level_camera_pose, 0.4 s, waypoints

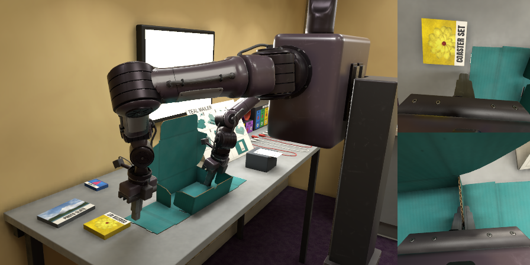R 53 536 1254, -28 93 22, 61 0 79, 3. L -176 507 920, -11 99 9, 61 0 79, 0. Base. Camera 1474, 1 25 97, 100 -3 0
R513634564472593522561500579003 L456627480489599509561500579000 B500500500

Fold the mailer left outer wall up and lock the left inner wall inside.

R514636563475594524561496579000 L456634480489599509560500580000
